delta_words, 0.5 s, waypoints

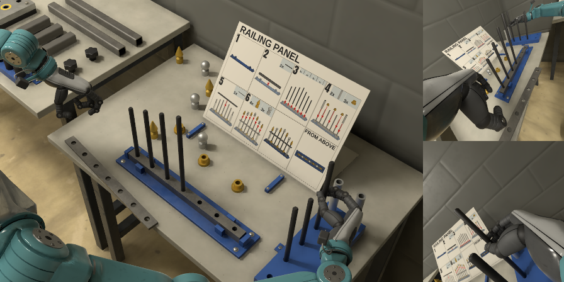R 252 950 739, -39 9 92, 92 0 39, 6, tips 15 35 124, 23 56 125, 7 56 125. L -333 946 982, 5 97 -25, -98 0 -21, 23, tips 17 -20 107, 16 -74 108, 6 -43 74. Base. Camera 1117, 0 73 69, 100 0 0

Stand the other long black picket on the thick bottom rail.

R left 31 up 75 away 7 ccw 1 close 6t502523491i498490496m499488494 L left 1 close 1t500501500i500500501m500500500 B500500500
